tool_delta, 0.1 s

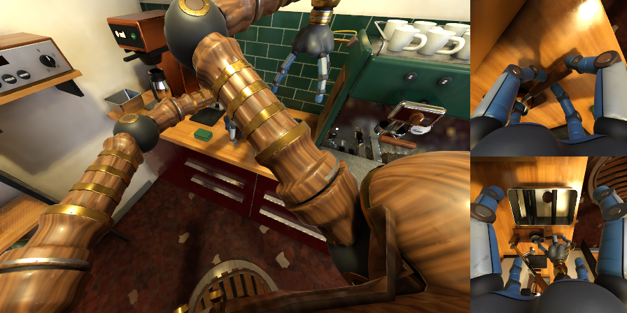R 246 266 602, 0 100 0, -94 0 -34, 195, tips 0 -110 179, 109 0 179, 0 109 179, -109 0 179. L 23 581 666, 12 99 3, -34 7 -94, 133, tips 0 55 178, 17 -1 173, -1 -98 179, -20 -1 174. Camera 630, 0 75 66, 100 0 0

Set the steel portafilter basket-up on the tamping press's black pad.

R500500500500500500500 L502499505501500500485t500478493i489500494m500532502r514500493
